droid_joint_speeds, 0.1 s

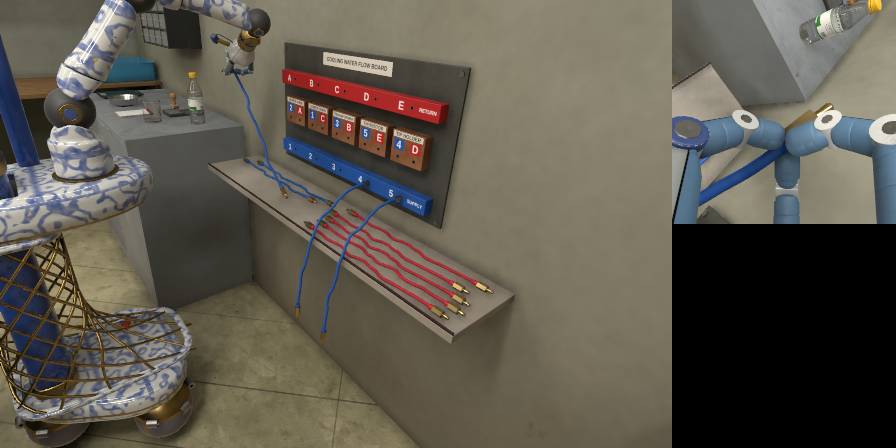R joints 8 29 2 77 -130 -86 131, 567 137 1135, -3 78 -62, 85 35 40, 7, tips 0 -8 133, 9 5 126, -13 10 132. Torso joints 514. Base. Camera -50 -1236 1314, 56 69 -46, 79 -61 4

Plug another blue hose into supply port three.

[0.12, -0.13, -0.06, -0.45, 0.04, -0.53, 0.34, 1.00, 0.000, 0.009, -0.006, 0.000, 0.000, 0.000, 0.000, 0.000, 0.000, 0.000, 0.000, 0.000, 0.00]
